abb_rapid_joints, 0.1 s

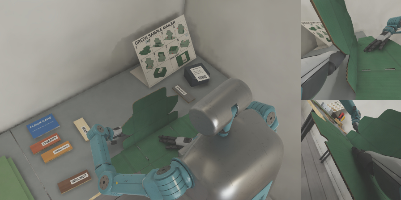R joints -18 15 -27 121 1 -33 -1, 337 -64 772, 32 19 -93, 79 48 37, 30, tips 56 104 74, 27 143 97, 4 154 102. L joints 49 27 -41 67 92 -79 -42, 482 126 844, -40 -25 -88, -39 92 -8, 28, tips 54 -104 74, 26 -141 101, 4 -153 102. Torso joints 312. Base. Camera -261 593 2181, 51 -41 -75, -62 -79 1
T_ROB_R: MoveAbsJ [-18.5,15.1,-27.1,121.3,1.4,-33.3,-0.8], vmax, fine, tool0;
T_ROB_R: g_MoveTo 29.6;
T_ROB_R: Set_thumb [55.9,103.8,74.5];
T_ROB_R: Set_index [26.9,143.1,97.1];
T_ROB_R: Set_middle [4.4,153.8,101.9];
T_ROB_L: MoveAbsJ [49.3,26.7,-41.3,67.1,91.8,-79.0,-41.5], vmax, fine, tool0;
T_ROB_L: g_MoveTo 27.6;
T_ROB_L: Set_thumb [54.1,-104.3,74.2];
T_ROB_L: Set_index [26.0,-140.7,100.5];
T_ROB_L: Set_middle [4.2,-153.0,101.7];
Set_torso [311.8];
Set_base [0.0,0.0,0.0];

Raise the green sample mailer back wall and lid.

T_ROB_R: MoveAbsJ [-17.5,15.1,-27.6,120.7,1.8,-36.4,-0.9], vmax, fine, tool0;
T_ROB_R: g_MoveTo 14.5;
T_ROB_R: Set_thumb [55.3,104.0,74.3];
T_ROB_R: Set_index [26.9,139.1,102.0];
T_ROB_R: Set_middle [5.3,142.5,113.5];
T_ROB_L: MoveAbsJ [48.3,27.2,-40.0,67.9,91.0,-75.6,-44.8], vmax, fine, tool0;
T_ROB_L: g_MoveTo 27.9;
T_ROB_L: Set_thumb [54.6,-104.0,74.2];
T_ROB_L: Set_index [26.4,-142.7,96.5];
T_ROB_L: Set_middle [4.1,-153.1,101.7];
Set_base [0.1,0.0,0.0];
